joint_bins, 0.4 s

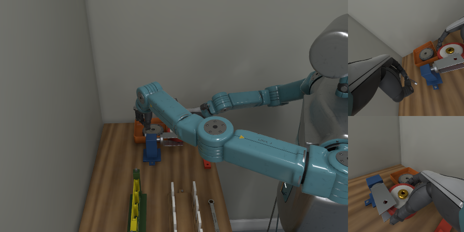R joints 40 44 -47 108 19 -61 103, 571 -195 969, 36 54 -76, 82 -57 -2, 94, tips 14 -10 124, 21 99 125, 4 99 125. L joints 94 -4 -80 34 85 -57 -8, 657 -34 1076, 0 0 -100, -73 69 0, 2, tips 18 -34 106, 18 -58 107, 7 -45 63. Torso joints 358. Base. Camera 245 847 1745, 27 -80 -54, -95 -32 0

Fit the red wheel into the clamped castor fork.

127 120 126 131 120 120 132 211 128 128 128 128 128 128 128 128 128 128 128 128 128 128 128 128 0 128 128 128 128 128 128 128 128 128 128 128 128 128
